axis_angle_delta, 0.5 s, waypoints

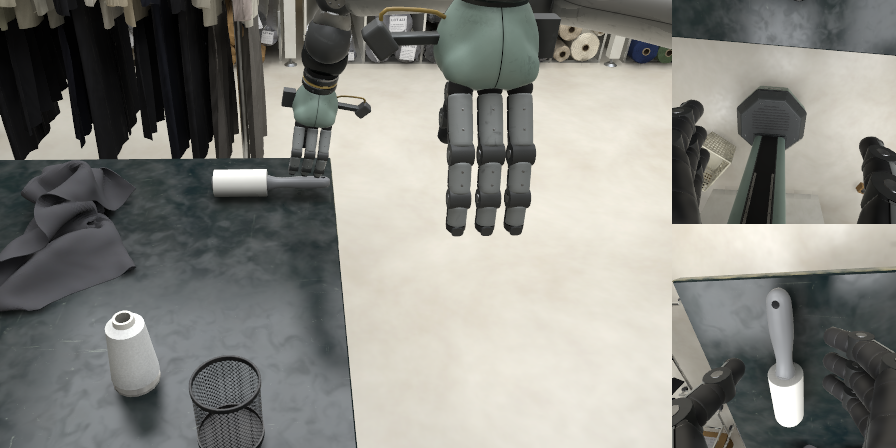R 615 -623 94, 16 -14 -98, -1 99 -15, 67, tips 0 -43 145, 23 41 146, 0 41 146, -23 41 146. L 481 -65 390, 0 0 -100, 0 -100 0, 126, tips 0 76 145, 23 -74 147, 0 -74 147, -23 -74 147. Camera 626 408 667, -6 -81 -58, -100 5 2

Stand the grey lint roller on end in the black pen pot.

right position: 0.4 -0.5 -2.2; gripper: 5.2; thumb: 0.0 0.9 0.0; index: 0.0 -0.9 0.0; middle: 0.0 -0.9 0.0; ring: 0.0 -0.9 0.0
left position: 0.0 0.0 0.0; rotation: -0.68 -0.73 0.02 0.1
